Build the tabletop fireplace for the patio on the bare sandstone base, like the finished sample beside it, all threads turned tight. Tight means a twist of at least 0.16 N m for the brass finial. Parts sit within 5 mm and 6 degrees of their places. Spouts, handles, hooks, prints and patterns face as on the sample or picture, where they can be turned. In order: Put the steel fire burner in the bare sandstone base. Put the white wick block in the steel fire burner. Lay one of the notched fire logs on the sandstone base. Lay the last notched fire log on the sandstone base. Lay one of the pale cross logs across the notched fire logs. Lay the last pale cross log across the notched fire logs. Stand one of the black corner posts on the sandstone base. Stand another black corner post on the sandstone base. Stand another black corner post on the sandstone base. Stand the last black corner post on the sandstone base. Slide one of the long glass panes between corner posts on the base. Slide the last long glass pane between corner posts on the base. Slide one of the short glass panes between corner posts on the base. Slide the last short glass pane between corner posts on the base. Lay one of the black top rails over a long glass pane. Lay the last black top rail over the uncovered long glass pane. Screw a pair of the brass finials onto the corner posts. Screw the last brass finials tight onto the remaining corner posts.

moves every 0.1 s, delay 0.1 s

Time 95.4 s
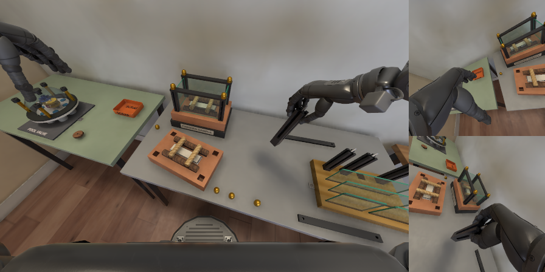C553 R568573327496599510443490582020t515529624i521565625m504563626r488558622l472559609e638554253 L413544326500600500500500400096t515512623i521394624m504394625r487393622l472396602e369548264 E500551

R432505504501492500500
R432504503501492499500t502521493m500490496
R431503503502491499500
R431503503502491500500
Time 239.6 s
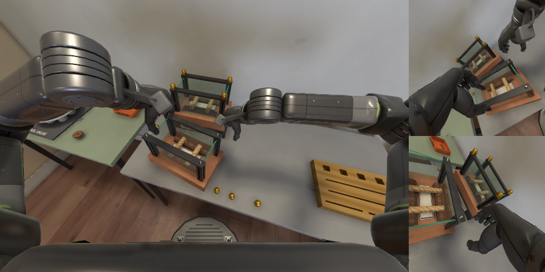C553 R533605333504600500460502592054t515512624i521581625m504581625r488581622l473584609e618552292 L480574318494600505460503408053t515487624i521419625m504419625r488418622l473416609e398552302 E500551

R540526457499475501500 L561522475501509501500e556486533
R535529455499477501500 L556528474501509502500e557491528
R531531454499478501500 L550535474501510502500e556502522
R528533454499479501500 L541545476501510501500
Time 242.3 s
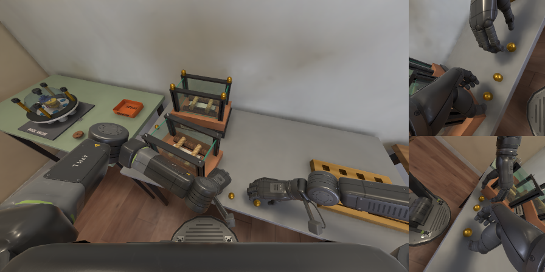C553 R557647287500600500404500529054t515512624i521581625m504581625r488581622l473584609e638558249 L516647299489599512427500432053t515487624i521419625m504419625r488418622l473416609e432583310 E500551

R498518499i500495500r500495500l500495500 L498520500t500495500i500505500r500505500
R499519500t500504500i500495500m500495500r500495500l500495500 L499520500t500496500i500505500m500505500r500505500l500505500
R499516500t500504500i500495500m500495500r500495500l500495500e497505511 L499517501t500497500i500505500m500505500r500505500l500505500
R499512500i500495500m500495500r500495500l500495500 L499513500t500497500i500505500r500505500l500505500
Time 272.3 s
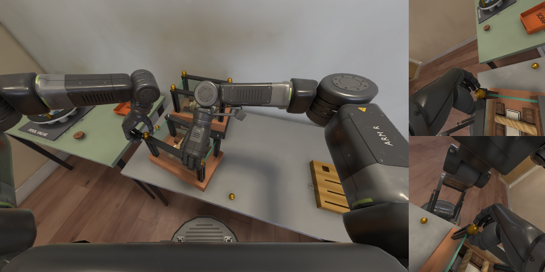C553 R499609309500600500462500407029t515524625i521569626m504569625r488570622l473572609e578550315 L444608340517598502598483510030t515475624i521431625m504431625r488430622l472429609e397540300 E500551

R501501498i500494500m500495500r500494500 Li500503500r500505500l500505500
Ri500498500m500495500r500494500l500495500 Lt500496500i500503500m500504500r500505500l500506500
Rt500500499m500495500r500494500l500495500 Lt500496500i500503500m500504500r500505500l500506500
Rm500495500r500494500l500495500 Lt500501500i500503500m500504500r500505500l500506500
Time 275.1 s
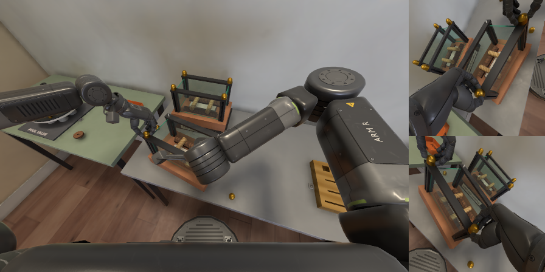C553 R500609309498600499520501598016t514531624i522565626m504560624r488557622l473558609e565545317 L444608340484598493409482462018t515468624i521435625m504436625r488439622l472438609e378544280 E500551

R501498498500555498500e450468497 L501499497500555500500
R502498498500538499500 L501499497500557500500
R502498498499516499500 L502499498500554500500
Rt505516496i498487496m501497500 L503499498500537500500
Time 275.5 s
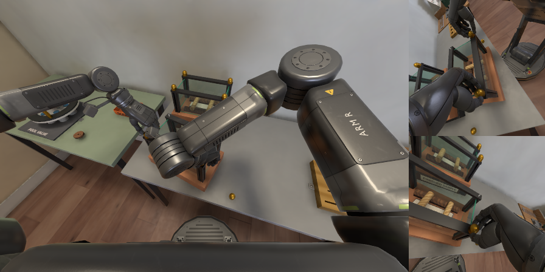C553 R500609309499600500567500575016t514531624i522565626m504560624r488557622l473558609e553538316 L445608340484598506409483537018t514468624i521435625m504436625r488439622l472438609e386548289 E500551

L502499498500516500500
hold
hold
hold
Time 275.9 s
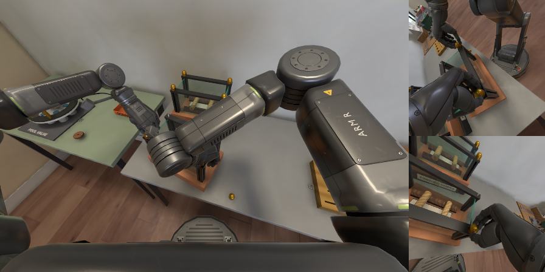C553 R500609309500600500567500575017t516531625i520565626m504560625r488557622l473558609e552538316 L444608339485599509415483549018t514468624i521435625m504436625r488439622l472438609e386548291 E500551

hold
hold
R502498500t502516495i500487496
hold
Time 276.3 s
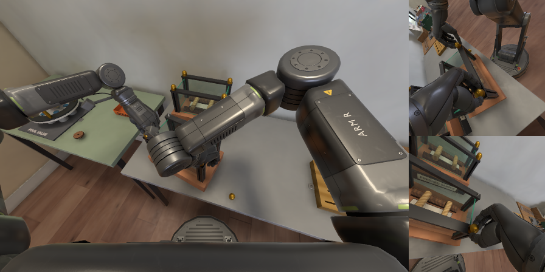C553 R500609309500600500567500575016t516531625i520565626m504560625r488557622l473558609e552538316 L445608339485599508415483549018t514468624i521435625m504436625r488439622l472438609e387548291 E500551

hold
hold
R501497499500499500500t501509497i500493498m500499499e499494499 L501498499500499500500t500493498i500505499m501503499
R501497499500496500500t500501500i500499500m500499500e499488498 L501497499500495500500t500499500i500501500m500501500
R502497499501487500500t500499500i500501500m500501500r500501500l500501500e503482497 L501497499500487500500t500501500i500499500m500499500r500499500l500499500
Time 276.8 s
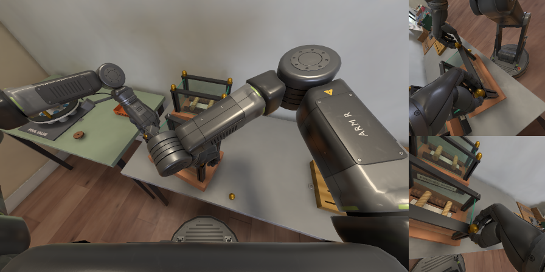C553 R500609309500600499566500575017t516530625i521566626m504560625r488557622l473558609e552536316 L444608339485598508414483548019t514469624i522435625m504435625r488439622l472438609e386548290 E500551

R502497499501476500500t500499500i500501500m500502500r500502500l500502500 L501498500501476500500t500501500i500498500m500498500r500498500l500498500
R502498499500461500500t500498500i500502500m500503500r500503500l500503500 L502498500501461500500t500501500i500498500m500498500r500497500l500497500e486496482
R501499500499449500500t500498500i500502500m500503500r500504500l500504500 L502498500500449500500t500502500i500497500m500497500r500496500l500496500
R502499499500446501500t499494499i500506499m500508500r500510500l500510500 L501499501500446500500t501503500i500497500
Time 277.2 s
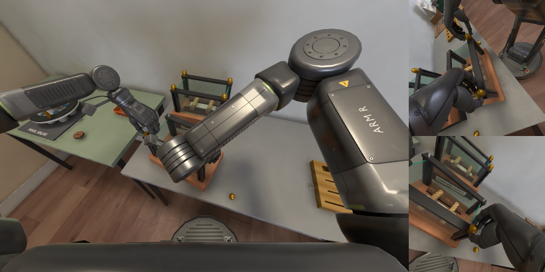C553 R500609309500600500538500592022t516528625i521567626m504562625r487559622l473560609e556531315 L445608340483598503403482518023t514471624i522433625m504434625r488438622l472436610e383547286 E500551

R502499499500448501500i500503499r500510500 L501499501500447500500i500499500
R501499500500449500500t499497499i500501499r500508500l500508500 L501498501500449500500t501503500m500499500r500495500l500495500e492492486
R500499500500448500500t499500500 L500499500500450499500m500499500r500495500l500494500
R501499499500448501500i500498500e545491482 L500499500500451499500
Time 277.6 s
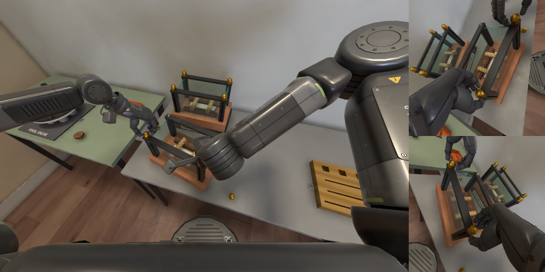C553 R500609309501600500464501593033t515523624i521571625m504569625r487569622l473570609e576528313 L444608340485598490417482447028t514474624i522431625m504431625r488434622l472433610e377545279 E500551

R501500499499449501500 L500499499500451500500t500501500
R501499500499455501500t500501500 L500498500500456500500i499499500e503503505
R500498501500470501500 L500498500500470500500
R500498501500483501500 L500499500500482500500
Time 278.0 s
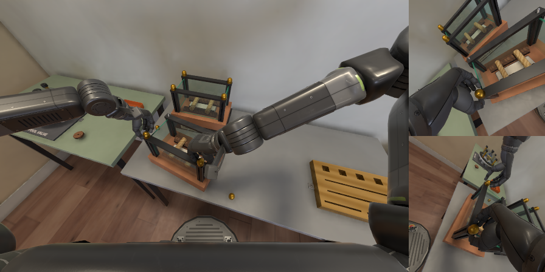C553 R500609309501600500412501547031t515523624i521569625m504570625r487570622l473572609e590522306 L444608340494598483469483407030t514475624i521431625m504431625r488430622l472428610e377544278 E500551

R500499499500488500500 L500499500500488500500t501501500
R501500499500489500500 L501499499500490500500
R501500499499489500500e482476495 L501499498500490500500
R501499499499489500500e472468492 L501499499500489501500
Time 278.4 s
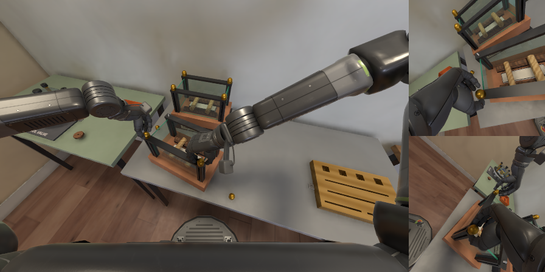C553 R500609310501600500403501525031t515524624i521569625m504570625r487570622l473572609e585513303 L444608340499598483491482402031t515476624i521430625m504431625r488430622l472428610e378544280 E500551

R499498500501490501500e460461488 L501499499500489501500
R499499501501490501500 L500499499500490500500
R501499499500489500500e463473488 L500499499500490500500
R501498499500486500500e482491495 L500499499500487500500
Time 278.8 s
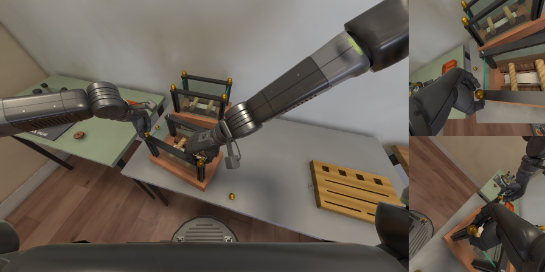C553 R499609310500600500401500510031t515524624i521569625m504570625r487570622l473572609e569499298 L444608340501598483506483402031t515476624i521430625m504431625r488430622l472428610e379544282 E500551

R502499498499478500500e493502502 L501499498500479500500
R503500499500470500500e491505505 L502498499500472500500
R502500499500465500500e492510509 L501498499500467501500
R500499498500458500500e495518514 L499499499500460501500
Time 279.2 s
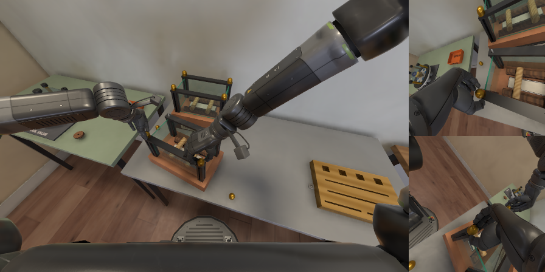C553 R499608310500600500403500476031t515524624i521569625m504570625r487570622l473572609e566500300 L444608340507598484537482409031t515476624i521430625m504431625r488430622l472428610e383544287 E500551

R499499498500449500500e498530521 L499500498500451500500e522495524
R500500498500445500500e499540525 L500499498500447500500
R502500499500447500500e498545525 L501498498500447500500
R503500500500465500500e497531516 L501499498500447500500
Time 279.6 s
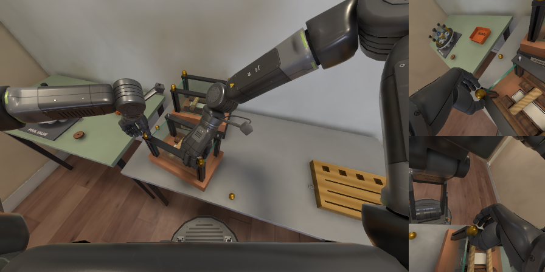C553 R499608309500600500443500418031t515524624i521569625m504570625r487570622l473572609e565515309 L444608340516598492587482454031t515476624i521430625m504431625r488430622l472428610e392543296 E500551

R503499500501485499500 L501499497499449500500e521495517
L501498497500465501500
R501499497500500500500 L501497498500485501500
hold
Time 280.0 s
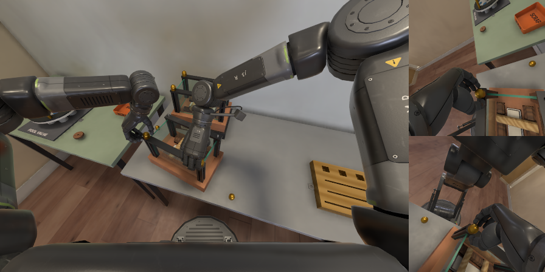C553 R499609309501600500463501407031t515524624i521569625m504570625r487570622l473572609e564518310 L444608339517599502598483510031t515476624i521430625m504431625r488430622l472428610e397542300 E500551

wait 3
R501499499 L501499499
hold
hold
R500500498t500504500i500495500m500495500r500494500l500495500e503504501 L500500499t500496500i500505500m500505500r500506500l500505500
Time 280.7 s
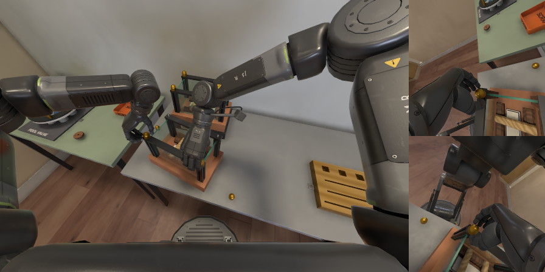C553 R499609309500600500462500407031t515524624i521569625m504570625r487570622l473572609e564518311 L444608340517599501598483510031t515476624i521430625m504431625r488430622l472428610e397542300 E500551

R500501498e504507502 Le500498500
Rt500504500i500495500m500495500r500494500l500495500e503506502 L501500499t500496500m500505500r500506500l501505500
Rt500504500i500495500m500495500r500494500l500495500 Lt500496500i500505500m500505500r500506500l501506500
Rt500499500i499500500m500495500r500494500l500494500 Li500505500m500505500r500506500l500506500
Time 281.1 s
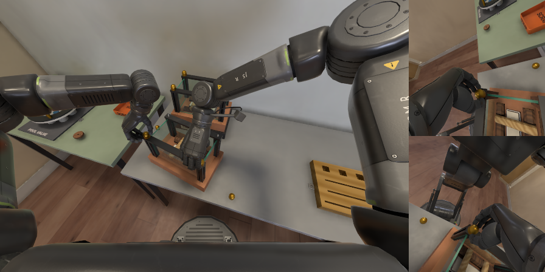C553 R499609309500600500462500407023t515527624i521565626m504565625r487564622l472567609e565520311 L444608340517598501598483510023t515472624i521434625m504436625r488436622l472433610e397541300 E500551

Rm500495500r500494500l500494500 Lt500501500i501500500m500505500r500506500l500506500
Rm500494500r500494500l500494500 Lt500497499i500502499m500500499
R501499499500501500500t500501500i500498500m500499500 L501499499500501500500t501489497i500505498m501501499
R501499500500507500500t501507499i500496499m500499499r500499499l500499500 L501499499500507500500t501483496i499508498m501502499
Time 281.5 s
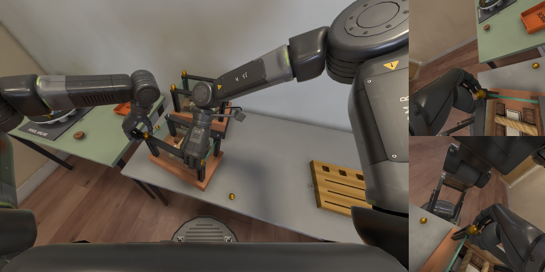C553 R499609309500600500462500408022t515525624i520565626m504559626r487556622l472559609e565520311 L444608340517598501598483510020t516472624i521436625m504438625r488443622l473440610e397541300 E500551

R502499500500516500500t501510498i500495499 L501499500500516500500t500488497i500507498
R502499499501533500500m500498499 L501499500501532500500m500504499l500501500
R502499499501548500500t501509498i500493498m500497499r500499500l500499500 L501499500501547500500t500489497i500508498m500504498e484494485
R502499499500557500500t502510498i500492498m500496499 L502499500500554500500t500488497
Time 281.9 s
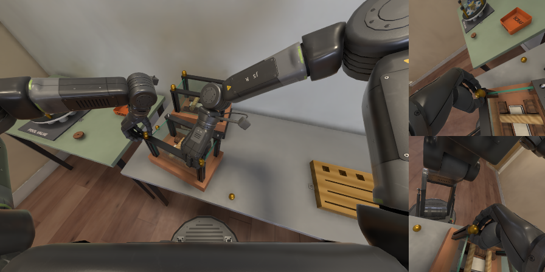C553 R499609309501600500427501432019t514528624i521565626m504559625r487556621l472559609e572515308 L444608340517598494593482469018t516470624i521436625m504438625r488443622l472440610e393540296 E500551

R501499499500559501500t502512497i500491497 L502499500500556500500t500487496i499509497m500504498
R501499499500559501500t503514496i500491497m500496498 L502499500500557500500t501485495i499510497
R501499499500559500500t503516496i499490497 L502499500500557500500m500505498e476503473
R501499498500559500500t504517495i499489497m500496498 L502499499501556500500
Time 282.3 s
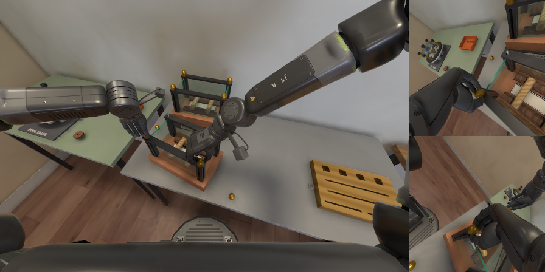C553 R499609309500600499400500509017t513529624i522564625m504558625r487555621l472558609e572502300 L444608340507598483542482411018t516470624i521436625m504438625r488443622l472441610e383540287 E500551

R502499499501559500500 L502499499501556500500e482502475
R503499499501557499500 L502499499500554500500
R502499499501553499500e455490491 L502498499500551500500
R501499499501551500500e473506506 L502498499500550499500
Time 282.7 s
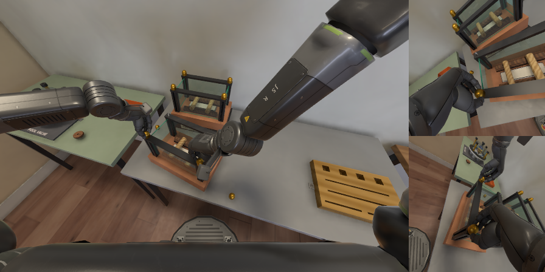C553 R499609310500600499430500572017t514530624i521565626m503558625r487555621l472558609e559493295 L444608340495598482477482404018t516470624i521436625m503438625r488443622l472441610e379541280 E500551

R502499499500550500500e488521519 L503499499500548499500
R502499499500549500500e495535528 L503499499500547500500
R501499498500551500500e496548534 L502498498500549500500
R501499497499552499500t505515496i499487496e496560536 L502499498500550500500e506514511
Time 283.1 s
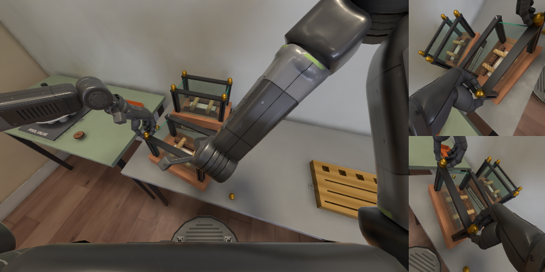C553 R500609310499600500494500600016t514530624i521565626m503558625r487555621l472558609e552501301 L444609340486598489421482441018t516470624i521436625m503438625r488443622l472441610e377542278 E500551

R500499497499554499500e494572534 L502499498500553500500t499486496
R500499497500553500500e495577528 L501499497500555500500
R501499497500535500500e497554516 L501499497500557500500
R501499498500514500500 L501498497500553499500
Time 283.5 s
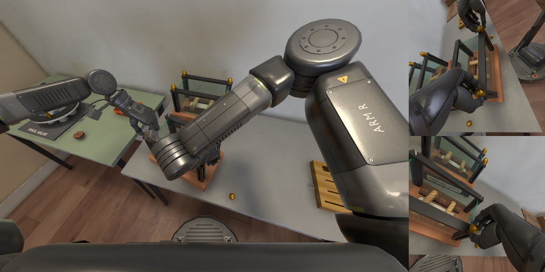C553 R500609309499600500563500578016t515530624i521565626m504557625r487555621l472558609e551528314 L445608339482598502402482511018t516470624i521436625m503438625r488443622l472441610e382547284 E500551

L501498498500534499500
R501499498500500500500 L501499498501514500500
hold
hold
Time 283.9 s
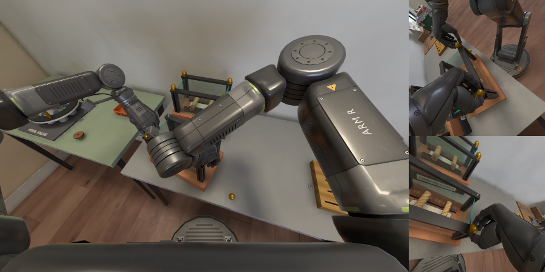C553 R500609308500600500567500574016t515530624i521565626m504557625r487555621l472558609e550534316 L445609339485598509415483549018t515470624i521436625m503438625r488443622l472441610e386548291 E500551

Rm501498500
R501499500t503514496i499488496 L501498500t500487496i500509497m501504498
R501498500500499500500t501506499i499495499m500499500e502503501 L501498500500499500500t500494499i500504499m500502499
R501498499500497500500t500499500i500501500m499500499e504507502 L501497499500497500500t500501500i500499500m500499500
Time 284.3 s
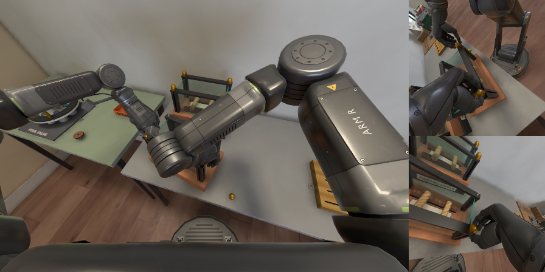C553 R500609309500600500567500574016t515530624i521565626m504557625r487555621l472558609e551534316 L444609340485598509415483549018t515470624i521436625m504438625r488443622l472441610e386548291 E500551

R501498499500489500500t500499500m499501499r500501500l500501500 L501497499500489500500t500501500r500499500l500499500
R501498499500480500500t500499500i500502500m500502500r500502500l500502500 L501498499500480500500t500502500i500498500m500498500r500498500l500498500
R501498499500466500500t500498500i500502500m500503500r500503500l500503500 L501498500500466500500t500502500i500498500m500498500r500497500l500497500
R501499499500452500500t500496500i500504500m500504500r500505500l500505500 L501498500500452500500t500504500i500496500m500496500r500495500l500495500e484494478
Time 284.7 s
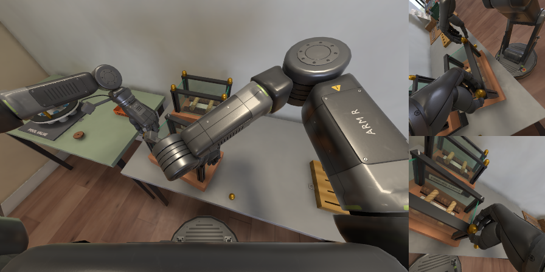C553 R500609309500600499543500590021t515527624i521567626m503559625r487557621l472559609e556534316 L444608339483598504404483523023t515472624i521433626m503435625r488441622l472439610e383548287 E500551

R501499499500446500500t500495499i500504499m500510500r500510500l500508500e547494498 L501499501500446500500m500495500r500490500l500492500
R502499500500447501500t500497500i500502500m500510501r500510500l500509500 L501499500500447500500r500490500l501491500
R502499500500449501500t500499500m501507501r500509500l500509500e554494490 L502499500500449500500l500493500
R501499500500449501500i500499500 L501499500500451500500
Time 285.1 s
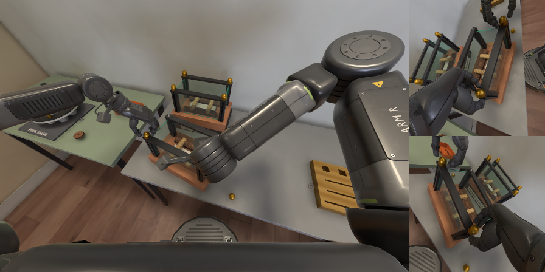C553 R500609309500600499470501595032t515523624i521571626m504569625r487567621l472569609e576531314 L444608340484598491415482451030t515476624i521430626m503431625r488431622l473430610e378545279 E500551

R500499499500448500500e546490483 L500498500500452500500m501500500
R501500499500448500500 L499499500500452500500
R501499500500451500500e522478484 L499499500500454500500
R500498500499465501500 L500498500501465500500
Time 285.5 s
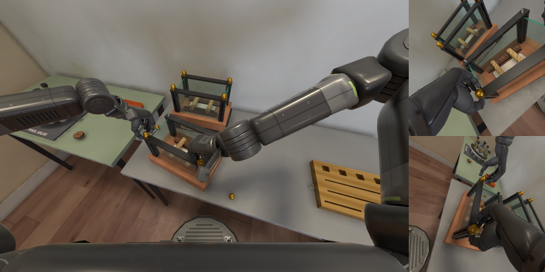C553 R500609309502600500418501557031t515523624i521570625m504570626r487570621l472572609e589528308 L444608340492598484457482412031t515476624i521430626m504431625r488430622l472428610e376544277 E500551

R500498501499478501500 L501498500501478500500
R500499500499484501500 L501499500500485500500
R500499499500486501500e487477495 L501499499499487500500
R501499499500486500500e480473494 L501499499500487500500
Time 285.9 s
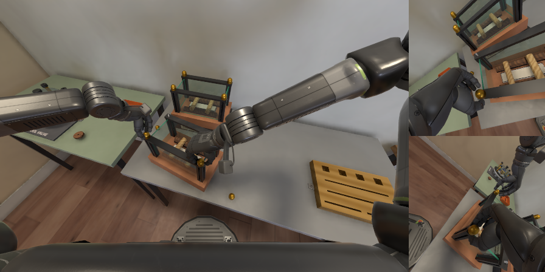C553 R499609309500600500403500524031t515523624i521570625m504570626r487570621l472572609e588517304 L444608340498598483489482402031t515476624i521430626m504431625r488430622l472428610e378543280 E500551

R502499499500486500500e481476494 L500499499500486500500
R500499501501486500500 L500499499500486500500
R500499500501484500500 L501499499500485500500
R500499499500477500500e535561514 L501499499500479500500
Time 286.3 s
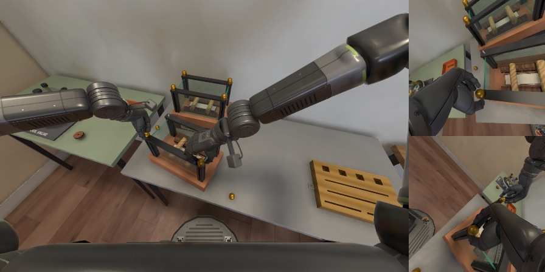C553 R499609310501600501400501503031t515523624i521570625m504570626r487570621l472572609e586514304 L444608340502599483510483402031t515476624i521430626m504431625r488430622l472428610e380543282 E500551

R502499499499470500500e535575514 L502499499500473500500
R503499499499466501500e519571511 L501499499500469501500
R501500499500459501500e497559512 L500499498502462502500
R500500499501450500500 L499499497504454503500
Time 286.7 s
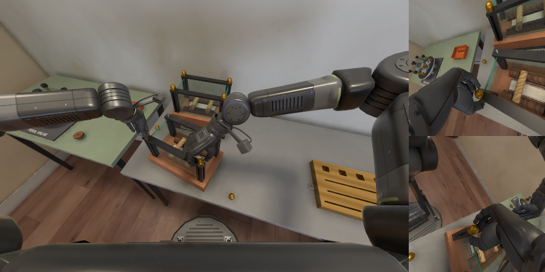C553 R499609309500600499406500465031t515523624i521570625m504570626r487570621l472572609e594537308 L444608340508599485545483412031t515476624i521430626m504431625r488430622l472428610e382542286 E500551

R499499498501445500500 L500500497505450505500e530497531
R499499498500444500500 L501501498504447507500
R500499499500461500500 L502500498503448508500e541488532
R501499499500483500500 L503500498502449508500e545474528
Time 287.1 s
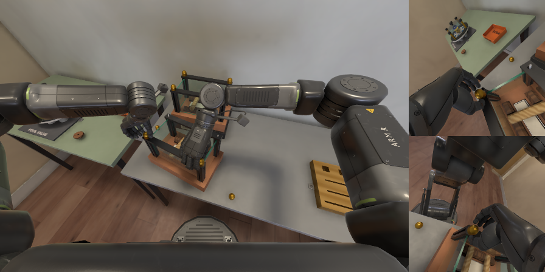C553 R499609309500600500459500409031t515523624i521570625m504570626r487570621l472572609e579551315 L444609339506600498596494471031t515476624i521430626m504431625r488430622l472428610e398541300 E500551

L502498498501464507500e534475518
L502497499500484503500
hold
L499500499500500500500
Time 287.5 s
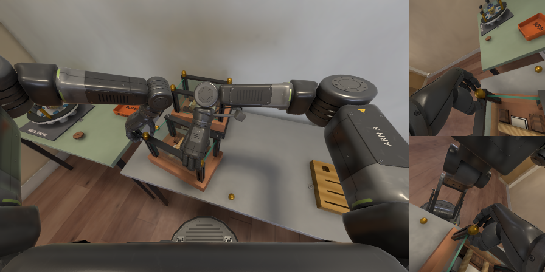C553 R499609309500600500462500407031t515523624i521570625m504570626r487570621l472572609e578551315 L444609339500600500600500504031t515476624i521430626m504431625r488430622l472428610e406534305 E500551

L500500499
hold
Rt500505500i500495500m500495500r500496500l500496500 Lt500496501i500505500m500504500r500505500l500504500
R502500500l500495500 L502500499i500506500m500505500r500506500l500505500
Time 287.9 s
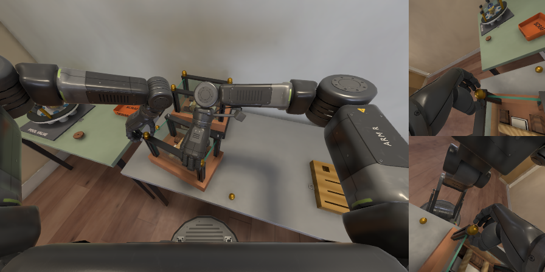C553 R499609309500600500462500407030t515524624i521569625m504569626r487569621l472572610e578551315 L444609340500600500600500504030t515475624i521431626m504431625r488431622l472429610e406535305 E500551

Rt500505500i500495500m500494500r500496500l500495500 Lt500496500i500506500m500505500r500506500
Rt500504500i500494500m500494500r500496500l500494500 Lt500494500i500506500m500505500r500506500l500506500
Rt500499500i500499500m500494500r500496500l500494500 Lt500494500i500501500m500505500r500506500l500506500
Rm500494500r500496500l500494500 Lt500499500m500505500r500506500l500506500
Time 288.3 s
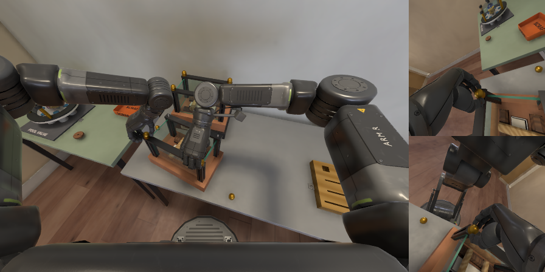C553 R499609309500600500462500407021t515527625i521565626m504561626r487564621l472564610e578551315 L444609340500600500600500503021t515472625i521435626m504437626r487439622l472436610e407535305 E500551

Rt500502499i500496499m500499499r500495500l500494500 Lt501495498i500505498m500501499r500505500l500505500
Rt501513497i499492498m500499498r500493500 Lt501487496i499511497m500502498
R501500499500502500500t502519495i499489497m500497498 L501499499500502500500t502481494i499513497m500503498
R501499499500508500500 L501499499500509500500i499512497
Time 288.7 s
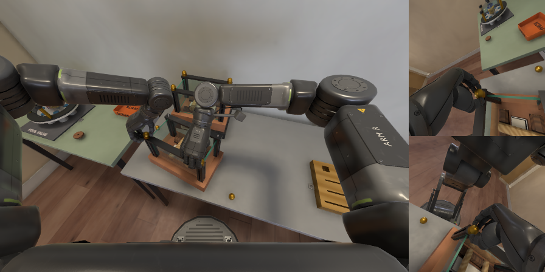C553 R499609309500600500461500408019t515529624i521564626m504561625r487557621l472558610e578551315 L444609340500600499600500503019t515471624i521436626m504438625r488444622l472441610e407535305 E500551

R501499499501521500500i500489497m500495499e518495495 L501498499501521500500m500504499
R501499499501539500500m500495498 L501498499501539500500t501482495
R502499499500550500500e538484486 L500498499500551500500i500513496m500504498e472491479
R502499499500552500500t502519494i499487496m500495498 L501498499500553500500t502481494
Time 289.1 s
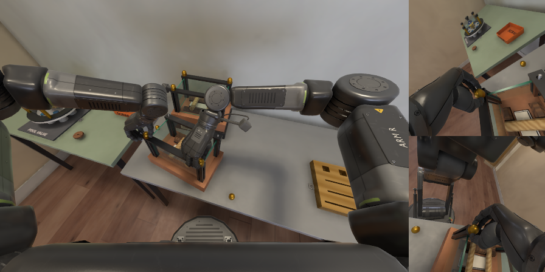C553 R499609309501600500430501429018t515529624i522564626m504560625r487555621l472558610e585549313 L444609340500600500593500464018t515470624i521436626m504438625r488444622l472441610e403533303 E500551

R502499499500549500500t503521493i498486495e523465486 L501498499500550500500t502479493i499515495m500505498e468496472
R501499499500540501500t503521493m501494497 L500498499500541500500t503477492i498516495
R501499499500531501500i499485495e502464492 L500498499500532500500
R501499500500527500500 L501498499500527499500
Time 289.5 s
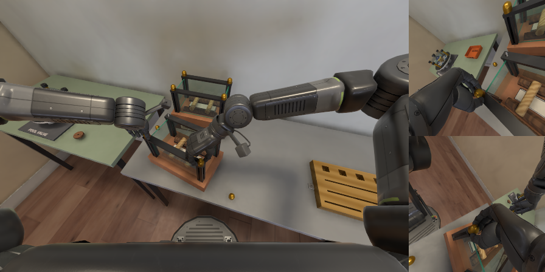C553 R499609310500600500401500484017t514530624i521564626m504560625r487555621l472558610e595537308 L444609340500600500552500415018t515470624i521436626m504439625r488444622l472441610e390532292 E500551

R501499499500526500500 L501498499500526499500t502477492
R501499498500526500500e492477496 L500498499500526500500e482502478
R501499497500527499500 L500498498500528500500
R502499499500529499500 L501498498500530500500
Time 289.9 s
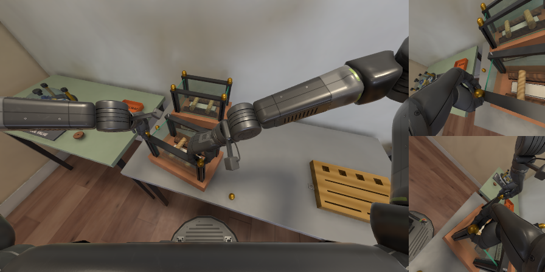C553 R500609309501600499403501526017t514530624i523563626m504560625r487555621l472558610e593525306 L444609340500600500511500401017t515469624i520436626m504439625r488444622l472441610e381533281 E500551

R501499500500531500500 L501498499500531500500e485503478
R501499500501536500500t505521493m500494498 L501498499500531500500
R501499499501545500500 L501498499500530500500t501479493i500516495e490505484
R501499499500553500500 L501498499500530500500t500484495i500513496m501503499e490513486
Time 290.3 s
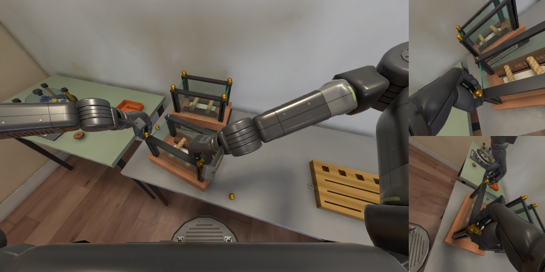C553 R500610310501600499429501570016t514530624i523563626m504559625r487555621l472558610e590534310 L444610340500600500468500405017t515469624i520436626m503439625r488444622l472441610e375536273 E500551

R501499499500558500500 L501498499500531500500i500514496e492518490
R501499499501559500500 L500498499500532500500t500481494i499515495m501504498
R501499498501560499500e437514513 L500498499500532500500t499479493i499516495
R501499498500556499500e443510507 L502498499500530500500t498478492i499517494m501505498
